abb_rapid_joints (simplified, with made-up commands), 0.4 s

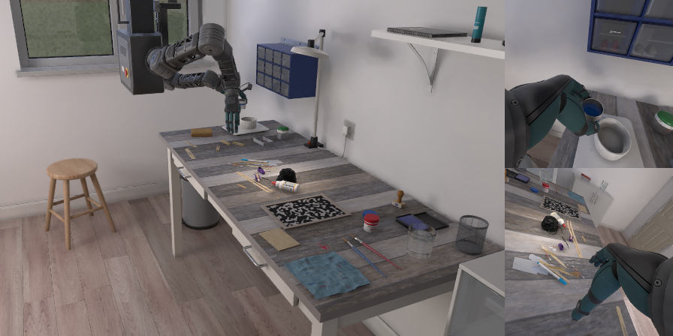R joints -33 122 10 135 -95 90 1, 318 -410 150, 9 -5 -99, -50 -87 0, 96, tips 15 -12 123, 21 106 124, 4 106 125, -13 107 122. L joints 41 34 -64 119 5 -75 114, 536 22 137, 35 -54 -77, -87 -49 -5, 37, tips 16 -20 124, 24 -71 125, 6 -73 125, -10 -43 56. Torso joints 378. Base. Camera -491 -2279 772, 40 84 -37, 91 -42 2
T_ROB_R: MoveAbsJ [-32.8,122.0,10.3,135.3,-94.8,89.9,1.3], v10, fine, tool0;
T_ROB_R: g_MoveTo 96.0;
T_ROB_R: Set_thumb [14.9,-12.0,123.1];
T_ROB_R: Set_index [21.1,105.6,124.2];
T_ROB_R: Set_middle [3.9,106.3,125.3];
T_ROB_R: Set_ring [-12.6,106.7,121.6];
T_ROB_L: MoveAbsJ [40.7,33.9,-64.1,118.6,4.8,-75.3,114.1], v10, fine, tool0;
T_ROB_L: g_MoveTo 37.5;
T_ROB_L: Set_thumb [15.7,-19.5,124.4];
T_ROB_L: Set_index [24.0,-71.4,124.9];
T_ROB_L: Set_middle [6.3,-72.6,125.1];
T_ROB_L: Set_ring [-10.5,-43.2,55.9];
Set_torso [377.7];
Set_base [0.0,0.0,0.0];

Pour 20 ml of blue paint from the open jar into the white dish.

T_ROB_R: MoveAbsJ [-32.9,122.0,10.3,135.3,-94.8,89.9,1.3], v10, fine, tool0;
T_ROB_L: MoveAbsJ [47.8,33.1,-68.0,112.0,16.0,-67.5,99.2], v80, fine, tool0;
T_ROB_L: g_MoveTo 23.0;
T_ROB_L: Set_thumb [16.0,-33.9,121.4];
T_ROB_L: Set_index [22.6,-65.1,123.5];
T_ROB_L: Set_middle [6.3,-66.6,124.1];
T_ROB_L: Set_ring [-10.4,-43.2,56.0];
Set_base [0.0,-0.1,0.0];
